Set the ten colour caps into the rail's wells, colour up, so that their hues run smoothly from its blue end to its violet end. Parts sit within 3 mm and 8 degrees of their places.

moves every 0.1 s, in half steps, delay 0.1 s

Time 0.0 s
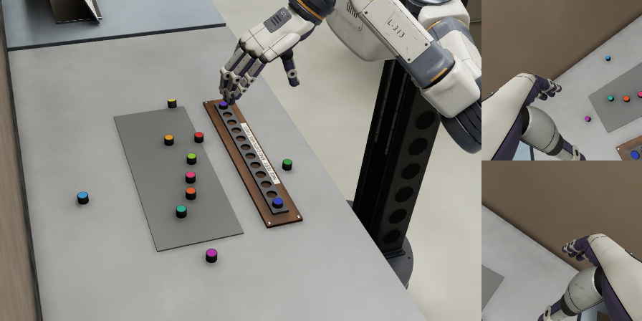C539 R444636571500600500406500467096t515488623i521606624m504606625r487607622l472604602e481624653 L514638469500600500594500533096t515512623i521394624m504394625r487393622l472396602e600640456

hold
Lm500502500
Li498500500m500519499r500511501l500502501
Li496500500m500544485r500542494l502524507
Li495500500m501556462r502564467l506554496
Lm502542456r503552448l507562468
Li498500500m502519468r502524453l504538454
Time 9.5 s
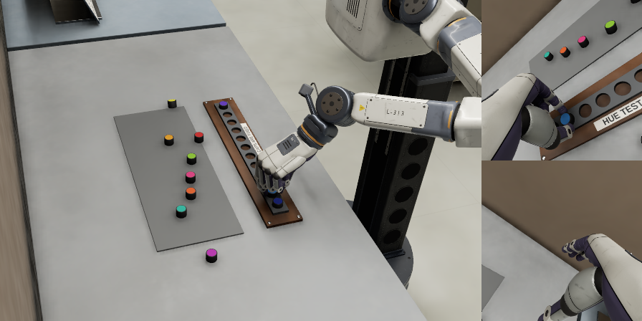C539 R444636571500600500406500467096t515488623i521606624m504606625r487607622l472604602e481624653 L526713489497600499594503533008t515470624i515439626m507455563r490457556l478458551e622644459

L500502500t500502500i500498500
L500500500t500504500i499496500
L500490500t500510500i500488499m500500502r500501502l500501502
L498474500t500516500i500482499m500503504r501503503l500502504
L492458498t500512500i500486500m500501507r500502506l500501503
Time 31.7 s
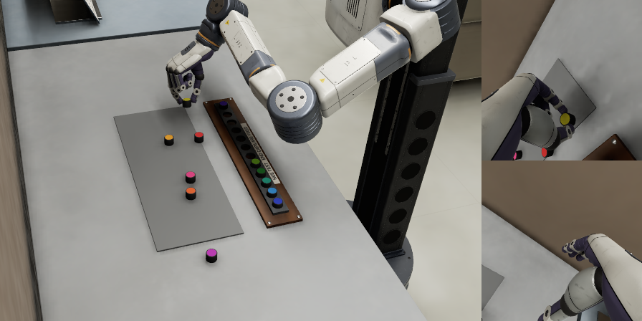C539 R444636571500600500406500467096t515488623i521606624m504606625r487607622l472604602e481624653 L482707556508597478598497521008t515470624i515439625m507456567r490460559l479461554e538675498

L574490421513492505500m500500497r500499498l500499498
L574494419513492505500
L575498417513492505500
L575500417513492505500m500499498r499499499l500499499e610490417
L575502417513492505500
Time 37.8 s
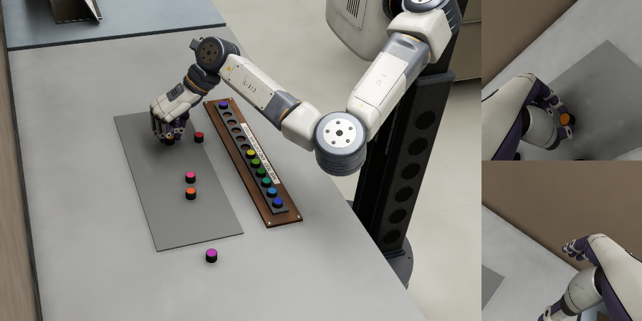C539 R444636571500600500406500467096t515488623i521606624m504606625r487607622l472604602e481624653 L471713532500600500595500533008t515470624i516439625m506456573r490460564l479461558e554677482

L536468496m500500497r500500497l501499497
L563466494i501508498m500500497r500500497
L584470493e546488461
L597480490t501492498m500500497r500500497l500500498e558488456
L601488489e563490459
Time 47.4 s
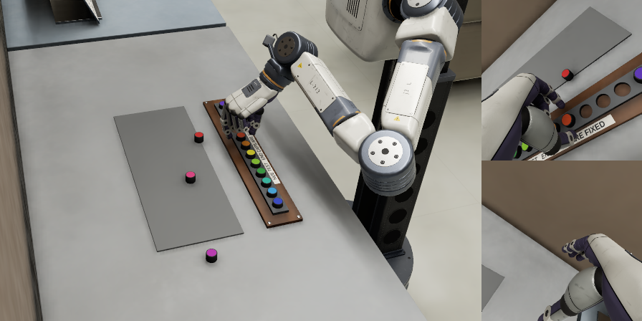C539 R444636571500600500406500467096t515488623i521606624m504606625r487607622l472604602e481624653 L510710535500600500595500533030t515484624i515422626m506457566r490460559l479461554e574677471

L473452500m500500506r500500503l500500502
L447452500m500501505r500500502l500500502
L424468501r500500502
L411490502m500500502r500500502
L418516501r500500502l501500502e460500521
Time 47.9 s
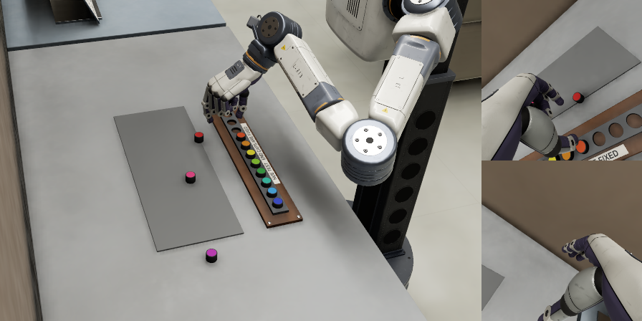C539 R444636571500600500406500467096t515488623i521606624m504606625r487607622l472604602e481624653 L496701535500600500595500533032t515486624i515420626m506457573r490460564l478461557e563674475

L438534500r500500502
L463540500
L484534500r500500501l500500501
L496522501
hold
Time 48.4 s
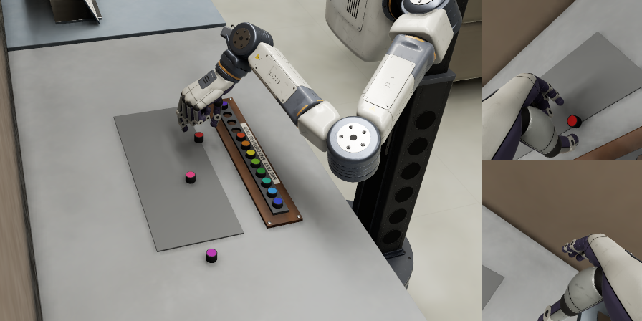C539 R444636571500600500406500467096t515488623i521606624m504606625r487607622l472604602e481624653 L487708535500600500595500533032t515486624i515420626m506457574r490460566l479461559e560677478

hold
hold
L500514498t500494500i500506500
L499528498t500488500i500512500
L499530498t500488500i500512500
L500520498t500489500i500513500
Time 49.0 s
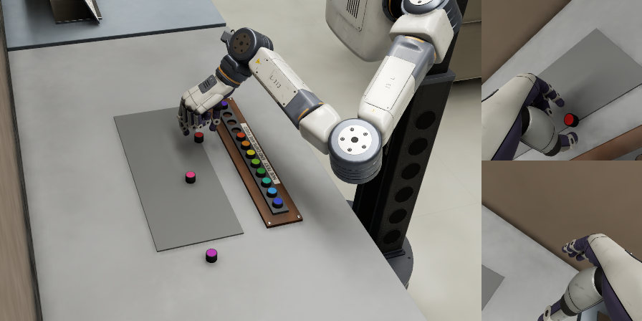C539 R444636571500600500406500467096t515488623i521606624m504606625r487607622l472604602e481624653 L487712535500600500595500533021t515479624i515428626m506457574r490460566l479461559e561678478

L502510500t500490500i500506500
Lt500497500i500507500
Lt500497500
L500498500i501506498
L500494500t501493498i502509497m500500497r500500497l500500498
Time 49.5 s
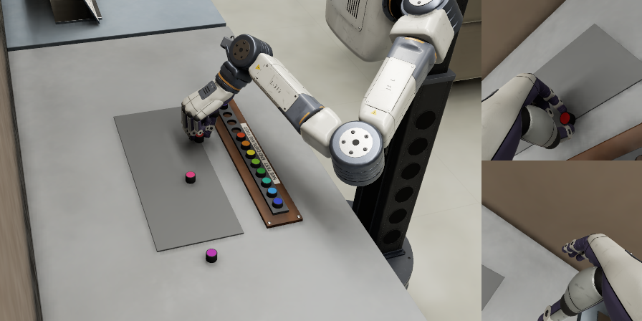C539 R444636571500600500406500467096t515488623i521606624m504606625r487607622l472604602e481624653 L487714535500600500595500533009t515471625i515438626m506457574r490460566l479461559e562679478

L502486500t501492497l501500497
L513472505t501489497i501509498m500500497r500500497
L530460511m500500497r500500497l501499497
L557462520t501491498m500500497r500500497e504488491
L580472529i501510497m500500497r500500497l500500498
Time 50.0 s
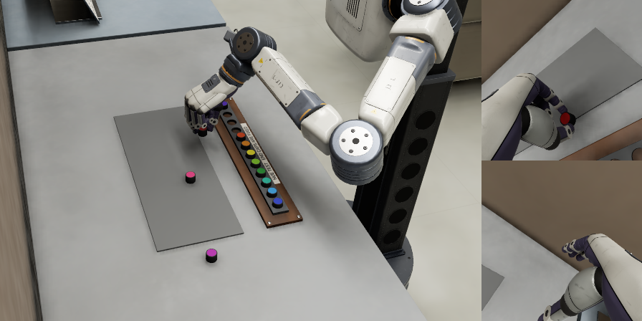C539 R444636571500600500406500467096t515488623i521606624m504606625r487607622l472604602e481624653 L491708537500600500595500533007t515470624i515439626m507456570r490460562l479460556e562677477

L583492530m500500497r500500497l500500498
L568510524
L543520516m500500497r500499497l500499498
L522522509
L507514504m500500497l500499498
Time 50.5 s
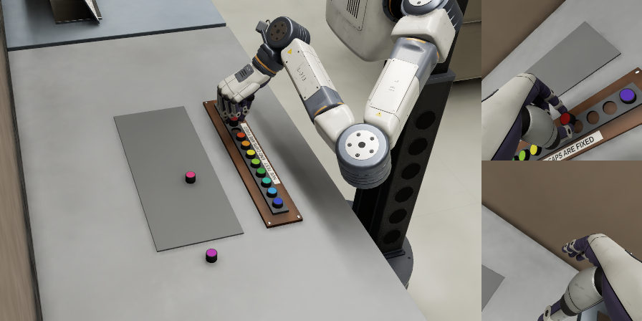C539 R444636571500600500406500467096t515488623i521606624m504606625r487607622l472604602e481624653 L507708542499600500595501533007t515470624i515439626m507456566r490460558l479460553e565680477

hold
Lm500499498r499499499l500499499
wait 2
L500504500r500498499
L500510500
L500514498
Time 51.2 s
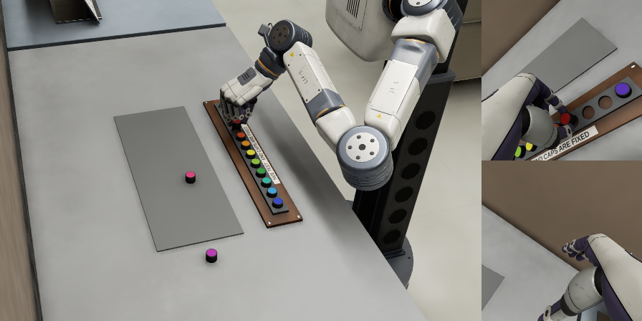C539 R444636571500600500406500467096t515488623i521606624m504606625r487607622l472604602e481624653 L508709543500600500595500533008t515470624i515439626m507455563r490458556l478458551e566681477

L500512498
L500510500
L500510500
hold
L500504500
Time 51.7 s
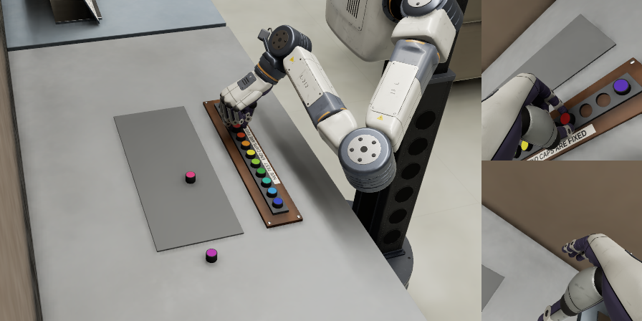C539 R444636571500600500406500467096t515488623i521606624m504606625r487607622l472604602e481624653 L508712542500600500595500533008t515470624i515439626m507455563r490457556l478458551e567682477

hold
hold
L500502500t501494499i501507498
Lt500498499i500502499
Lt500501500i500499500
L500500500t500503500i500497500
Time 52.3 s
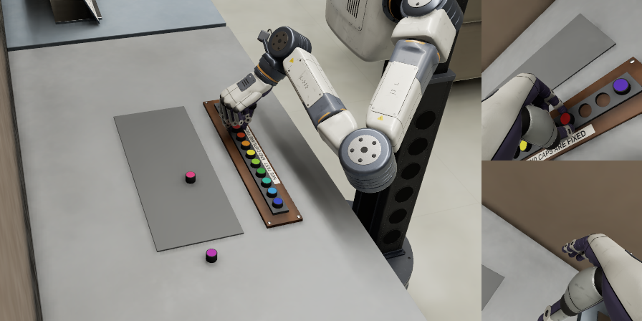C539 R444636571500600500406500467096t515488623i521606624m504606625r487607622l472604602e481624653 L508713542500600500595500533009t515471624i515438626m507455563r490457556l478458551e567682477

L500490500t500505500i500495500
L500476498t500517500i500481499m500501505r500502504l500502504
L496462493t500514500i500483500m500501504l500501503e487478493
L488452481t500509500i500489500m500502508r500502507l501502506
L474452455m499501507r500500504l501500503
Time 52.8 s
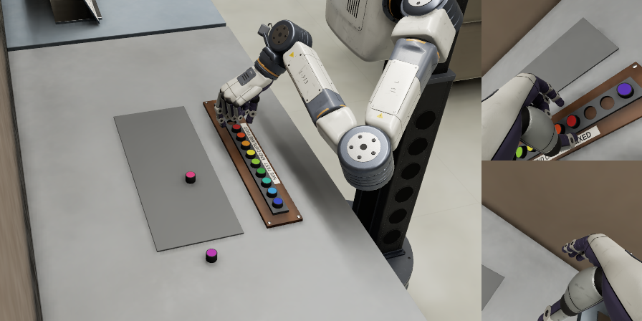C539 R444636571500600500406500467096t515488623i521606624m504606625r487607622l472604602e481624653 L507706541500600500595500533033t515486624i515420626m507457567r490459560l478460554e565678475

L463456432m499500506r500500503l500500503
L454468417r500500502l500500502
L453480413m500499502r500500502
L451492410r500500502
L449500410r500500502l501500501
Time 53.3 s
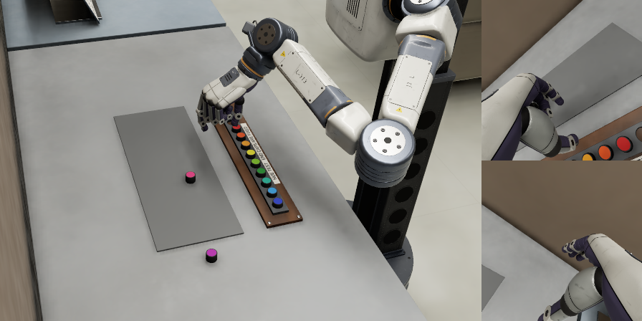C539 R444636571500600500406500467096t515488623i521606624m504606625r487607622l472604602e481624653 L496699521500600500595500533033t515486624i515420626m506456574r490459564l478460558e573670467

L451512412
L454522415r500501501e524486487
L462532427l500500501e521492490
L471536448
L484536472
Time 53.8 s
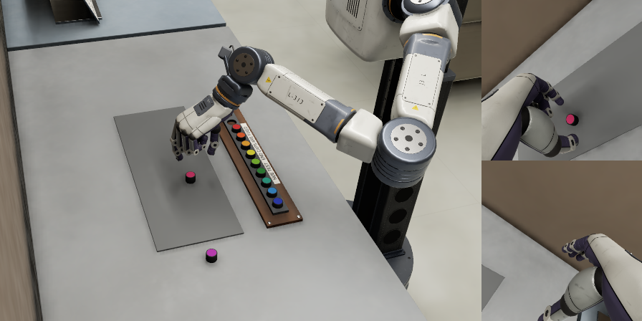C539 R444636571500600500406500467096t515488623i521606624m504606625r487607622l472604602e481624653 L485705502500600500595500533033t515486624i515420626m506456574r490460566l479461559e578667465

L493526488
L499514498
hold
hold
hold
L500516500t500488500i500512500
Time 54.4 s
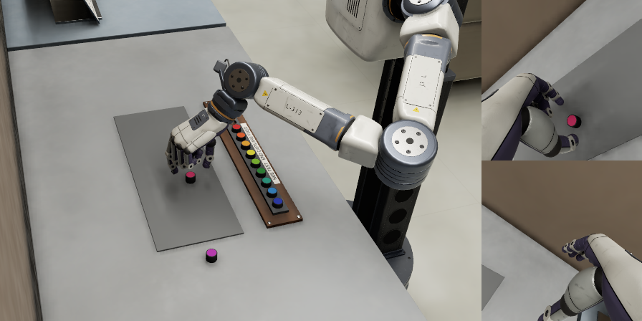C539 R444636571500600500406500467096t515488623i521606624m504606625r487607622l472604602e481624653 L484708501500600500595500533033t515486624i515420626m506456574r490460566l479460560e579668465

L500528502
L500532502t500488500i500513500
L500520500t500489500
Lt500491500i500507500
Lt500496500i500506500
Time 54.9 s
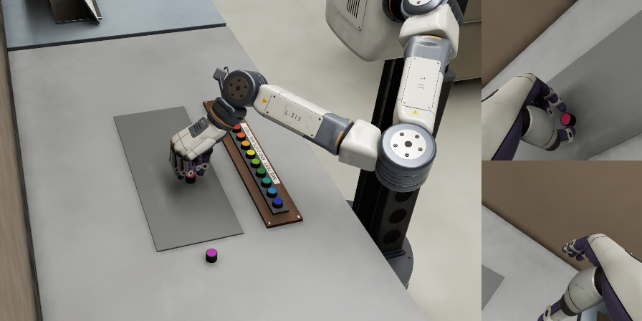C539 R444636571500600500406500467096t515488623i521606624m504606625r487607622l472604602e481624653 L484714501500600500595500533010t515471625i515434626m506456574r490460566l479460560e580670466

L500500500t500500499i500504499
Lt501496498i501507498m500500499r500500499l500500499
L500494500t501491497i501509497m500500497r500500497l500500497
L501484502l501500497
L504464511t501490498m500500497r500500497
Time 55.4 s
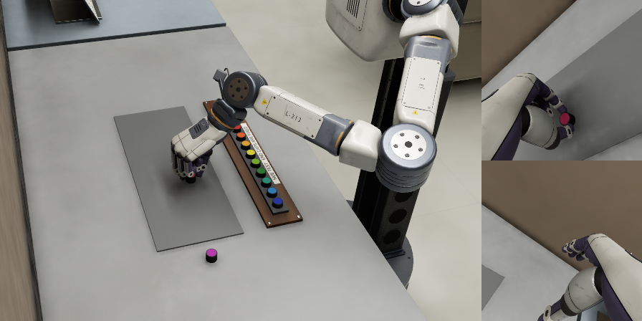C539 R444636571500600500406500467096t515488623i521606624m504606625r487607622l472604602e481624653 L484713501500600500595500533007t515469624i515438626m506456573r490460564l478460558e580670465

L509450525m500500497r500500497l501499498
L521438550m500500497l501500498
L532436575t500492498m500500497r500500497l500500498
L539450595m500500497r500500497l500500498e458496513
L543468605
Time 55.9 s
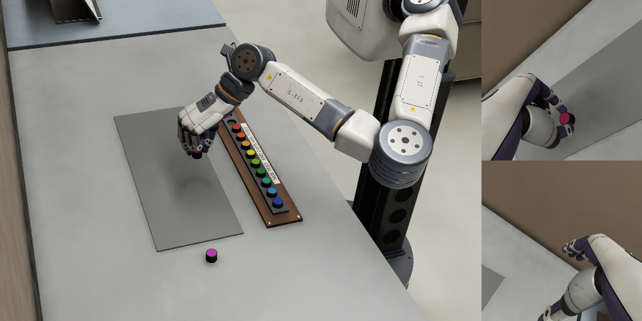C539 R444636571500600500406500467096t515488623i521606624m504606625r487607622l472604602e481624653 L489700512499600500594501533007t515469624i515438626m506456568r490460560l479460555e574668467

L545486607m500500497r500499497l500499498
L546498609
L544516609m500500497l500499498
L542530602
L534544584t501491498m500499498r499499499l500499499e460538548
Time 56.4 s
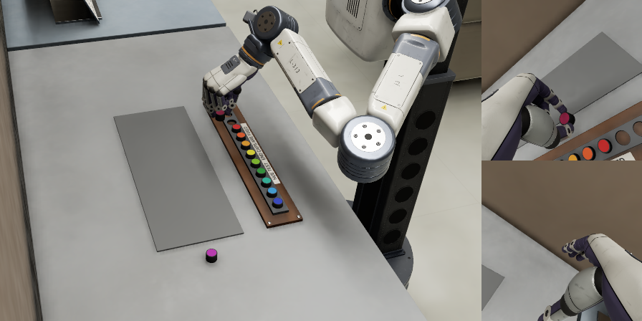C539 R444636571500600500406500467096t515488623i521606624m504606625r487607622l472604602e481624653 L501699539499600500594501533007t515469624i515438626m506456564r490459557l478459552e560676477

L525550559
L514544530
L506532512r500498499
L501518504
L500506502
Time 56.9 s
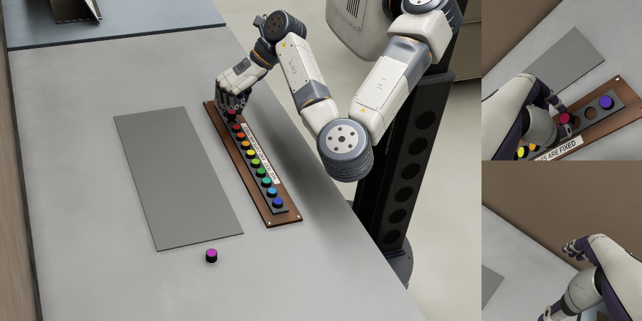C539 R444636571500600500406500467096t515488623i521606624m504606625r487607622l472604602e481624653 L505709550500600500594500533008t515469624i515438626m506455563r490458556l478458551e558681482

hold
hold
L500500498
L500502498
L502506500
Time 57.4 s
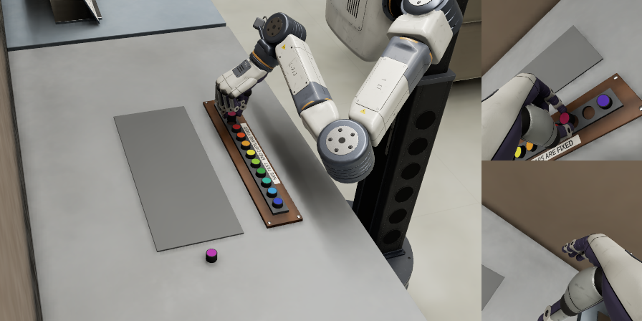C539 R444636571500600500406500467096t515488623i521606624m504606625r487607622l472604602e481624653 L505709550500600500595500533008t515469624i515438626m506455563r490457556l478458551e558682482

L501510502
L501512502
L501512502
L500512500
L500510500
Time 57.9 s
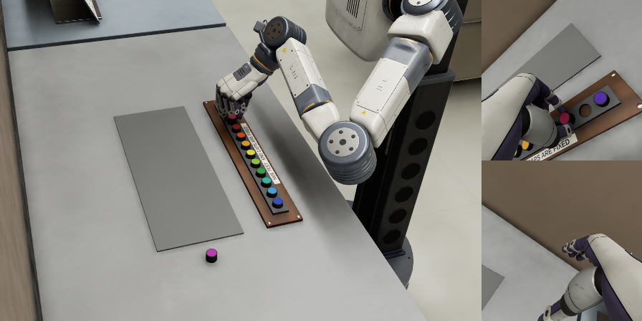C539 R444636571500600500406500467096t515488623i521606624m504606625r487607622l472604602e481624653 L505712550500600500595500533008t515469624i515438626m506455563r490457556l478458551e559683483

hold
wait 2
Lt501496499i501504499
L500502500t500501500i500501500
Lt500502500i500498500
L500500500t500504500i500496500
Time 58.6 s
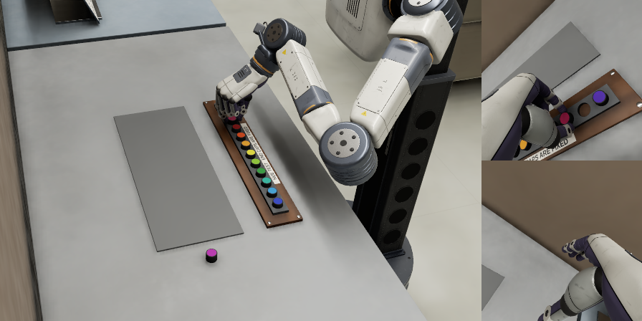C539 R444636571500600500406500467096t515488623i521606624m504606625r487607622l472604602e481624653 L505712550500600500595500533009t515470625i515437626m506455563r490457556l478458551e559683483

L500490500t500510500i500489500m500500502r500501502l500501501
L501478496t500516500i500483500m500502507r500503503l501502505
L507470481t500513500i500487500m500501506r500502506l500501503
L514474466m500500506r500501504l501501506
L515488464t500502500m500500505l500501504
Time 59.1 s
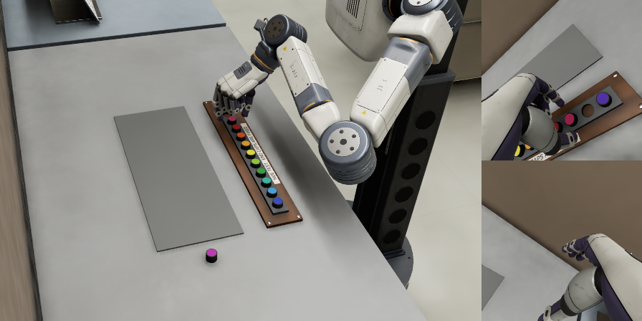C539 R444636571500600500406500467096t515488623i521606624m504606625r487607622l472604602e481624653 L506708548500600500595500533032t515485625i515420626m506456569r490460560l478460555e561681480

L510504474r500500502
L505508487m500501503r500500502
Lr500500502l501500501
Lr500500502l501500501
Lr500500502
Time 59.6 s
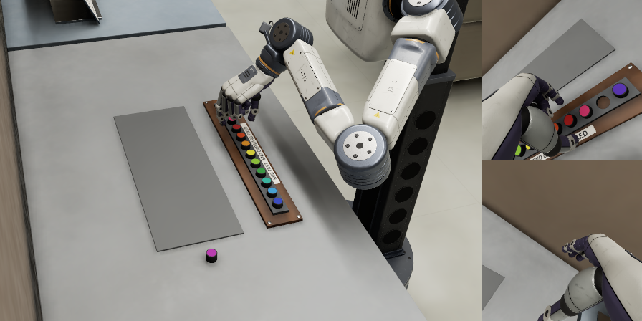C539 R444636571500600500406500467096t515488623i521606624m504606625r487607622l472604602e481624653 L508708544500600500595500533033t515486625i515420626m506457574r490460563l478461559e564680477

Lr500500502
L498496491r500500502
L496492474e515480479
L493488449
L494490422
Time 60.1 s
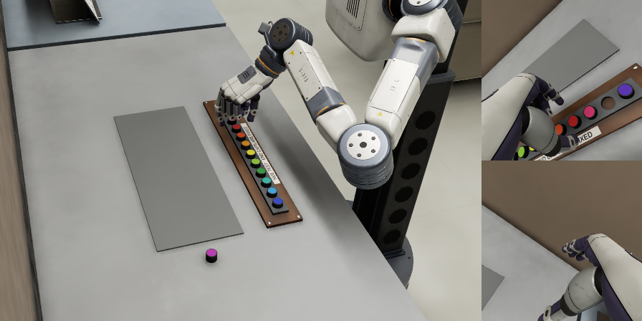C539 R444636571500600500406500467096t515488623i521606624m504606625r487607622l472604602e481624653 L507707539500600500595500533033t515486625i515420626m506457574r490460566l479461559e567677473

L490492401
L489494389
L488494384
L487496382
L485498379e577444469
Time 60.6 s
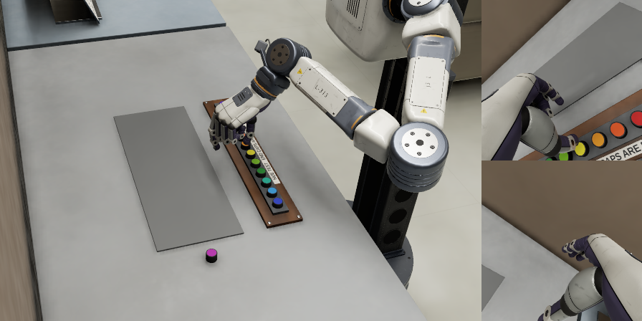C539 R444636571500600500406500467096t515488623i521606624m504606625r487607622l472604602e481624653 L504705512500600500595500533033t515486625i515420626m506457574r490460566l479461559e588666462

L487500382e567450477
L487500382
L487500382
L487502380
L489504382
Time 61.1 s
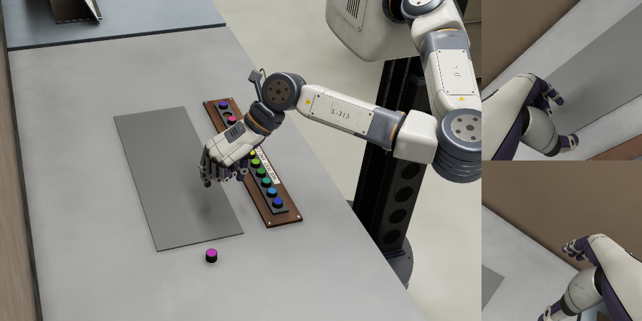C539 R444636571500600500406500467096t515488623i521606624m504606625r487607622l472604602e481624653 L501705482500600500595500533033t515486625i515420626m506457574r490460566l479461559e602656458

L487506382
L487506380
L487508390
L489510407
L491512432
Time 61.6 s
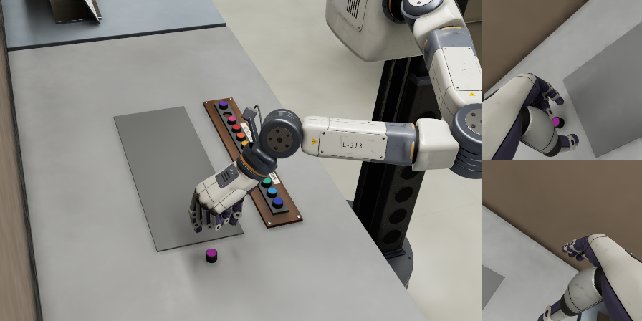C539 R444636571500600500406500467096t515488623i521606624m504606625r487607622l472604602e481624653 L498707454500600500595500533033t515486625i515420626m506457574r490460566l479461559e604654458

L496512456
L497510477
L500506492
hold
hold
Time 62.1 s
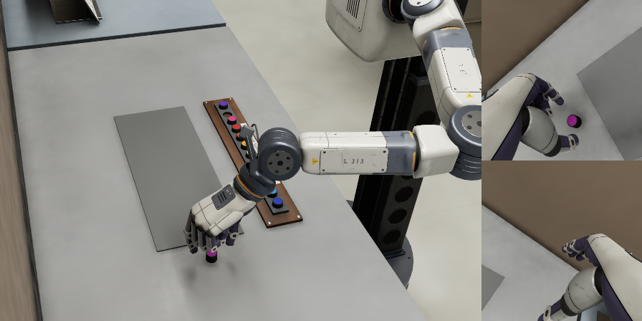C539 R444636571500600500406500467096t515488623i521606624m504606625r487607622l472604602e481624653 L497709448500600500595500533033t515486625i515420626m506457574r490460566l479461559e603655458

L500500500
L500502500t500494500i500506500
L500516500t500488500i500512500
L500528502t500488500i500512500
L498530501t500488500i500514500
L498520500t500490500i500507500
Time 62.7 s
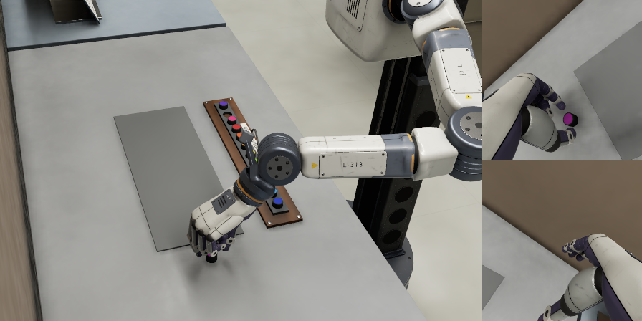C539 R444636571500600500406500467096t515488623i521606624m504606625r487607622l472604602e481624653 L497714448500600500595500533014t515474625i515433626m506457574r490460566l479461559e603656458

L500510500t500495500i500507500
Li500503499
Lt501497498i501508498r500500499
Lt501492497i502511497m500500497r500500497l500500498
L500494500t501491497
